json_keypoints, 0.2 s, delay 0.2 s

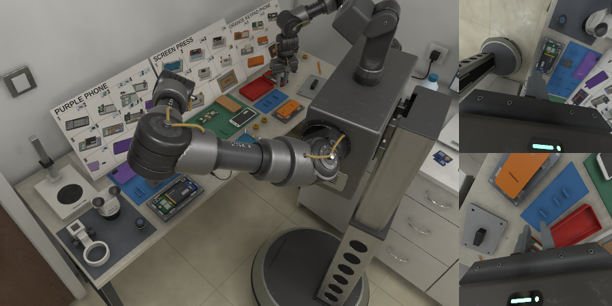R 447 -411 904, 0 0 -100, 69 73 0, 20. L 440 332 1106, 0 0 -100, 100 -9 0, 0. Base. Camera -72 855 1967, 35 -56 -75, -85 -53 0
{"right": {"points": [447.4, -411.0, 1023.6, 433.8, -425.8, 903.6, 461.2, -396.7, 903.6]}, "left": {"points": [440.0, 332.5, 1225.7, 449.8, 331.3, 1105.7, 429.9, 333.2, 1105.7]}, "base": [0.0, 0.0, 0.000]}

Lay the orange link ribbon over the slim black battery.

{"right": {"points": [422.5, -510.1, 1024.0, 407.5, -523.1, 904.0, 437.9, -497.0, 904.0]}, "left": {"points": [440.0, 332.6, 1225.7, 449.8, 331.5, 1105.7, 429.9, 333.4, 1105.7]}}
